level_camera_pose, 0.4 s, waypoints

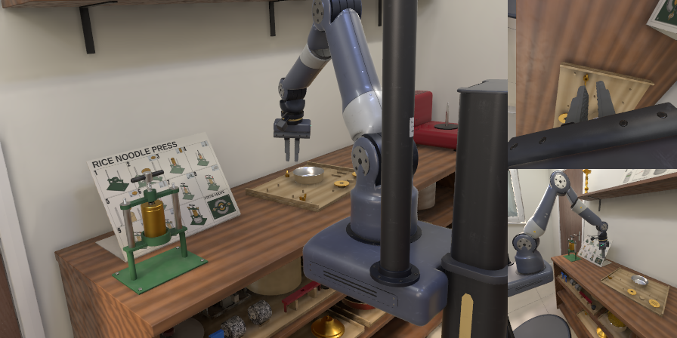R 94 407 1439, -4 99 16, -99 -6 16, 16. Base. Camera 597, -2 29 96, 100 7 0
R523602610496599516401494516016 B500500500

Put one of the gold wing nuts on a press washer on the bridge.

R532626626500600501420499560016
